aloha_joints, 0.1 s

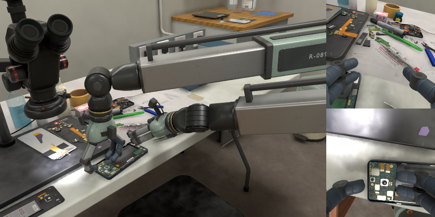R joints 5 85 274 2 -81 130, 760 -228 15, 9 3 -100, -71 -70 -8, 43, tips 0 -31 129, 12 29 131, -12 29 130. L joints -36 75 169 51 -22 40, 634 -341 47, 51 -72 -47, -78 -62 12, 69, tips 0 44 144, 12 -43 145, -12 -43 145. Torso joints 546. Camera 711 415 509, -17 -87 -46, -98 21 -3
[-0.628, 1.308, 0.169, 0.888, -0.381, 0.696, 0.55, 0.000, 0.044, 0.144, 0.012, -0.043, 0.145, -0.012, -0.043, 0.145, 0.095, 1.490, 0.274, 0.039, -1.406, 2.261, 0.34, 0.000, -0.031, 0.129, 0.012, 0.029, 0.131, -0.012, 0.029, 0.130, 0.546]

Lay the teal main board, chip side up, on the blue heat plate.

[-0.627, 1.308, 0.169, 0.889, -0.382, 0.695, 0.55, 0.000, 0.044, 0.144, 0.012, -0.043, 0.145, -0.012, -0.043, 0.145, 0.095, 1.488, 0.273, 0.039, -1.404, 2.261, 0.35, 0.000, -0.031, 0.130, 0.012, 0.031, 0.131, -0.012, 0.031, 0.130, 0.546]
